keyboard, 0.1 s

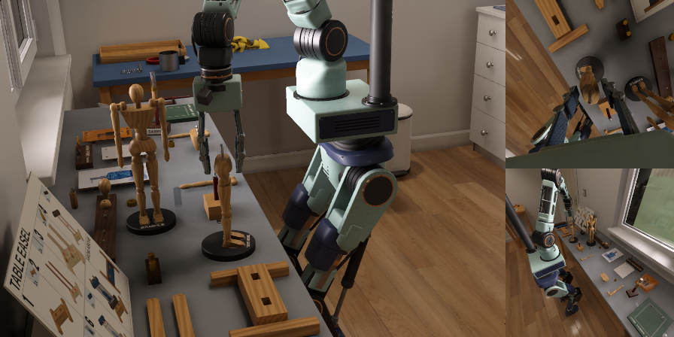R -88 518 1332, 0 100 0, -100 0 0, 54. Base. Camera 723, -2 37 93, 100 5 0

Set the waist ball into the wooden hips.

> r6
